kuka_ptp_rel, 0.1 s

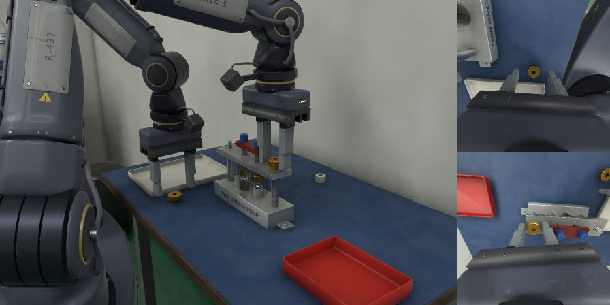R joints -74 46 -73 94 25 74 159, 428 -64 119, 0 0 -100, -35 94 0, 36. L joints -67 16 -37 129 -10 49 -40, 282 90 35, -1 0 -100, -97 -22 1, 60. Torso joints 380. Base. Camera 130 -674 367, 31 89 -33, 94 -34 -3

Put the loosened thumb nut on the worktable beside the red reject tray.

R: GRIP(15.7)
